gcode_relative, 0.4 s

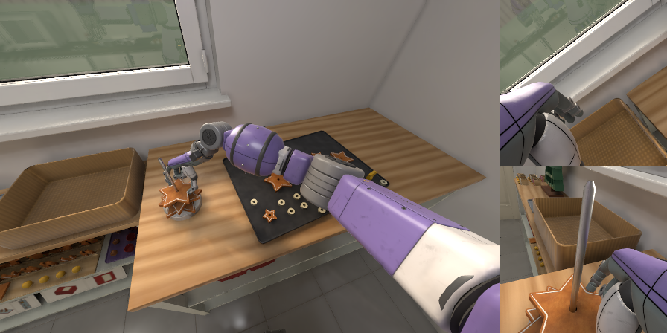R 479 170 75, -36 21 -91, 51 86 0, 40, tips 15 11 117, 15 86 120, 7 45 63, -10 43 56. L 441 448 345, 0 -1 -100, -99 -17 0, 96, tips 15 12 123, 21 -106 124, 4 -106 125, -13 -107 122. Base. Camera 142 -10 508, 68 -9 -73, -13 -99 0

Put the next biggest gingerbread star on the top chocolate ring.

T1 G91 G1 X0.1 Y0.0 Z-3.2 A0.0 B0.0 C0.0 S41.7
T1 M100 (thumb) 0.1 -9.8 5.3
T1 M100 (index) -1.1 13.6 4.6
